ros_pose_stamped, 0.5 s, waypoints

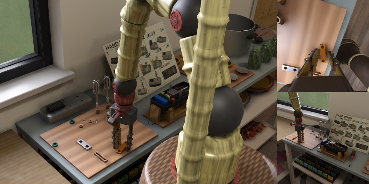R 478 -165 31, 0 0 -100, -97 -25 0, 36. Base. Camera -300 695 1038, 53 -64 -55, -75 -66 5
pose: {position: {x: 0.4777, y: -0.1646, z: 0.0308}, orientation: {x: -0.789, y: 0.614, z: 0.000, w: 0.001}}
gripper: {position: 0.0363}
base: {forward: 0.0000, left: 0.0000, turn_left: 0.000}

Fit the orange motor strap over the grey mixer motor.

pose: {position: {x: 0.4775, y: -0.1645, z: 0.0311}, orientation: {x: -0.788, y: 0.615, z: -0.002, w: 0.003}}
gripper: {position: 0.0123}
base: {forward: 0.0001, left: -0.0001, turn_left: 0.000}
